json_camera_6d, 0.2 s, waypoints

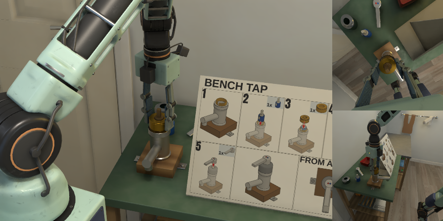R -19 20 1394, 2 84 54, 81 30 -50, 51. Base. Camera 918, -2 -84 -54
{"arm": {"position": [-0.019, 0.020, 1.394], "rotation": [0.580, -0.446, 0.682, 0.815, 0.301, -0.496], "gripper": 0.051}, "base": [0.000, 0.000, 0.000]}

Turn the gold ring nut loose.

{"arm": {"position": [-0.020, 0.018, 1.395], "rotation": [0.566, -0.451, 0.690, 0.824, 0.301, -0.479], "gripper": 0.066}, "base": [0.000, 0.000, 0.000]}
